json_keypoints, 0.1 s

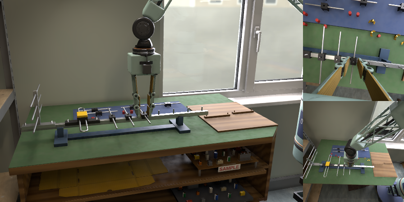R 790 -207 893, 0 0 -100, -100 -2 0, 34. Base. Camera 1046 933 1293, -23 -93 -29, -97 24 0
{"arm": {"points": [789.9, -206.9, 1012.9, 817.0, -206.7, 892.9, 763.1, -207.8, 892.8]}, "base": [0.0, 0.0, 0.000]}

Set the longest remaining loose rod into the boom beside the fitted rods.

{"arm": {"points": [789.8, -206.9, 1014.8, 817.0, -206.7, 894.8, 763.0, -207.8, 894.8]}}
